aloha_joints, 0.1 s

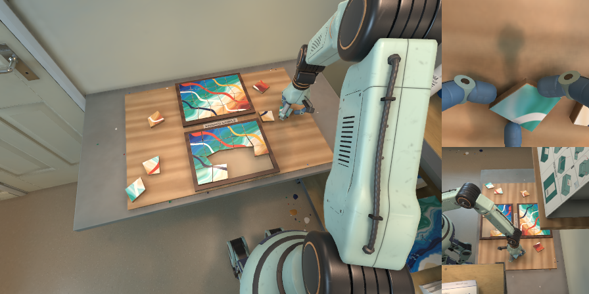R joints 21 40 93 4 39 -88, 488 -194 25, 0 -1 -100, 43 90 -1, 46, tips 0 -28 134, 29 14 137, -30 14 137. Torso joints 273. Base. Camera 37 195 685, 47 -11 -87, -23 -97 0
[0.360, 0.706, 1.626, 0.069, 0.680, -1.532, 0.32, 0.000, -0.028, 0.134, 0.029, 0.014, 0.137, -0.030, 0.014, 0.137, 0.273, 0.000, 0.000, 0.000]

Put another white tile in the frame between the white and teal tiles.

[0.360, 0.702, 1.626, 0.068, 0.683, -1.530, 0.22, 0.000, -0.028, 0.134, 0.022, 0.012, 0.135, -0.022, 0.012, 0.135, 0.273, 0.000, 0.000, 0.000]
